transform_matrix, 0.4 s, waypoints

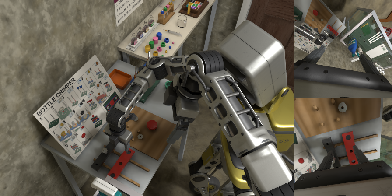R 492 -74 881, 0 0 -100, -84 55 0, 63. L 316 119 1349, 29 0 -96, 0 100 -1, 110. Base. Camera 386 533 1953, -1 -63 -78, -100 3 0
right matrix: -0.546 -0.838 0.001 0.492 -0.838 0.546 0.000 -0.074 0.000 -0.001 -1.000 0.881; gripper: 0.063
left matrix: -0.956 -0.004 0.293 0.316 -0.006 1.000 -0.005 0.119 -0.293 -0.006 -0.956 1.349; gripper: 0.110
base: 0.000 0.000 0.000

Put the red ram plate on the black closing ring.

right matrix: -0.544 -0.839 0.006 0.496 -0.839 0.544 0.002 -0.023 -0.005 -0.004 -1.000 0.864
left matrix: -0.956 -0.004 0.292 0.316 -0.006 1.000 -0.005 0.120 -0.292 -0.007 -0.956 1.349
